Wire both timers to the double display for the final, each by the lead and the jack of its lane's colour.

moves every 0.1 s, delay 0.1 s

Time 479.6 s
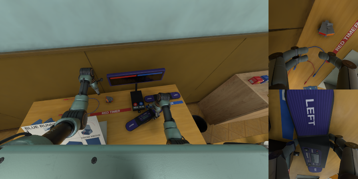C556 R538697322478597487551500414078t500453645i512547646m488548647e553629250 L417669360498600499555500416024t500521630i512480630m488480630e425615281 E500555

Rt500503499
Rt500502500i500496500m500496500
Rt500508500i500491500m500491500
Rt500514500i500487500m500487500
Rt500515499
Rt500517498i500486499m500487499
Rt500517498
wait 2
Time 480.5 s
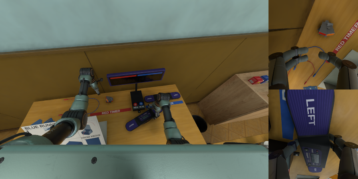C556 R538697322478597487551500414073t500455645i512545647m488545647e553629250 L417669360498600499555500416024t500521630i512480630m488480630e425615281 E500555

R502499494500501500500
R503499487
R504499480500502501500
R505499475500502501500
R506499472500503500500
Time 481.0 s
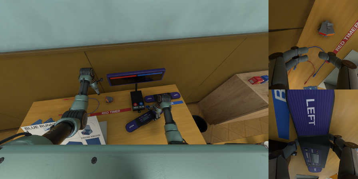C556 R539697317477597488549501413073t500455645i512545647m488545647e554630243 L417669360498600499555500416024t500521630i512480630m488480630e425615281 E500555

R506499470500503500500
R506499469500503500500
R506499469500502500500
R506499472499502500500
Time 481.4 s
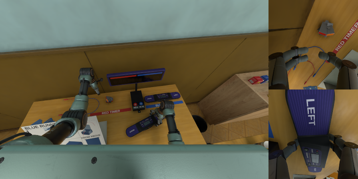C556 R541697305477597489545501411073t500455645i512545647m488545647e556631230 L417669360498600499555500416024t500521630i512480630m488480630e425615282 E500555

R506499474499502500500
R505499478500502500500
R504499482
R502499490500501500500
